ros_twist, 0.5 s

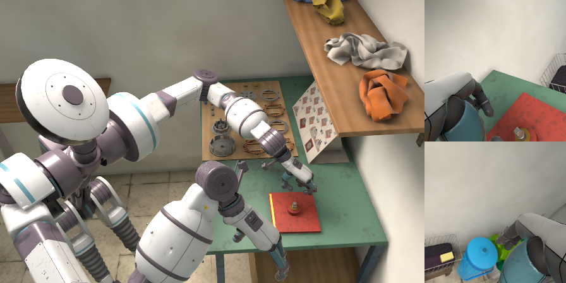R 686 100 458, 0 1 -100, 100 0 0, 119, tips 21 -14 152, 30 130 154, 6 130 155. L 536 593 110, 7 0 -100, -94 -33 -7, 22, tips 24 -28 134, 25 -88 136, 9 -55 93. Base. Camera 959 -336 1351, -50 52 -69, 75 66 -4

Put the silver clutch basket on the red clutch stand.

right_twist: {linear: {x: 0.000, y: 0.000, z: 0.000}, angular: {x: 0.00, y: 0.00, z: 0.00}}
right_gripper: {position: 0.119}
right_thumb: {thumb_x: 0.000, thumb_y: 0.000, thumb_z: 0.000}
right_index: {index_x: 0.000, index_y: 0.000, index_z: 0.000}
right_middle: {middle_x: 0.000, middle_y: 0.000, middle_z: 0.000}
left_twist: {linear: {x: 0.001, y: 0.000, z: 0.000}, angular: {x: 0.00, y: 0.00, z: 0.00}}
left_gripper: {position: 0.057}
left_thumb: {thumb_x: -0.002, thumb_y: 0.045, thumb_z: 0.039}
left_index: {index_x: 0.006, index_y: -0.059, index_z: 0.040}
left_middle: {middle_x: -0.004, middle_y: -0.050, middle_z: 0.097}
cmd_vel: {linear: {x: 0.000, y: 0.000}, angular: {z: 0.000}}
